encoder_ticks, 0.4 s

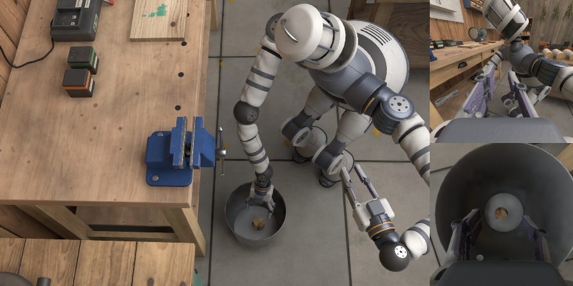R joints 97 -9 32 56 -133 -25 89, 425 19 230, 30 18 -94, 50 -87 0, 81. L joints 135 76 97 85 1 -106 -75, 336 271 912, -42 -90 -6, -91 42 0, 27. Torso joints 211. Camera 839 434 2064, -24 -37 -90, -74 67 -8
3148,1941,2411,2684,531,1767,3066,81,3580,2911,3156,3020,2062,847,1192,27,211

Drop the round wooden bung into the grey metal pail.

3179,1964,2429,2758,486,1735,3106,80,3580,2911,3156,3021,2062,847,1191,27,211
